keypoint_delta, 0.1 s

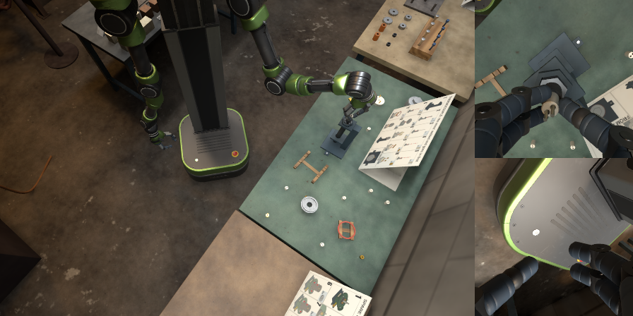R -440 1577 798, 52 84 13, 44 -40 81, 29, tips 0 -24 145, 12 23 147, -12 23 146. L 471 1047 652, -4 100 0, 98 4 17, 6, tips 0 12 145, 12 -11 147, -12 -11 147. Base. Camera 2042, -2 92 40, 100 2 0

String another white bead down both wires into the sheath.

R500500500502498504498502497i500500500m500500500 L500504500494500499505500501t500494498i500504498m500504499 B500500500
